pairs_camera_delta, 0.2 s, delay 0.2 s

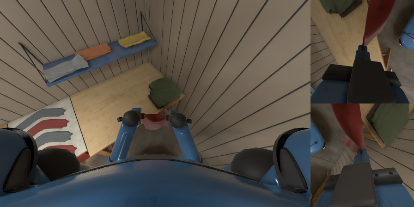R 110 89 722, 0 3 100, 0 -100 3, 4. L -109 77 704, 0 4 100, 0 100 -4, 3. Base. Head 0 58. Camera 859, 0 -53 -85

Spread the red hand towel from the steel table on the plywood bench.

R: position x=-1 y=+1 z=-1 rotation rx=+0.1 ry=+0.0 rz=-0.2 grip=-2 | L: position x=-1 y=+1 z=-1 rotation rx=+0.1 ry=+0.0 rz=-0.2 grip=-2 | base forward=+5 left=-8 turn_left=+2.4
